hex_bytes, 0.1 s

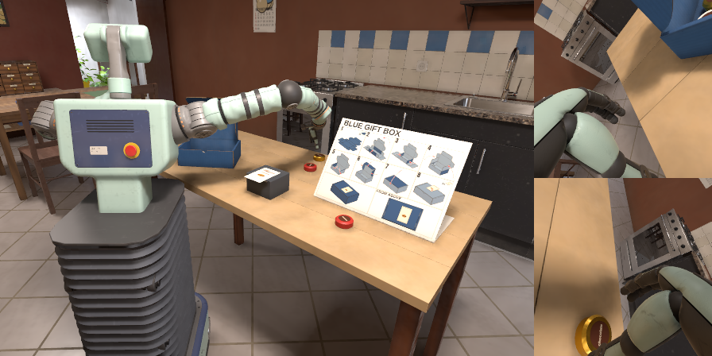R 221 463 1422, 16 99 6, -12 -4 99, 73, tips 13 -4 105, 18 82 105, 4 82 105. L -567 423 1475, -6 99 9, -60 4 -80, 75, tips 13 4 104, 18 -83 105, 3 -83 105. Base. Camera 545, 0 41 91, 100 -1 0

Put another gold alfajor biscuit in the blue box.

78381C82C82880E84719480080080080080080080080080080080080080080080010D800800800800800800800800800800800800
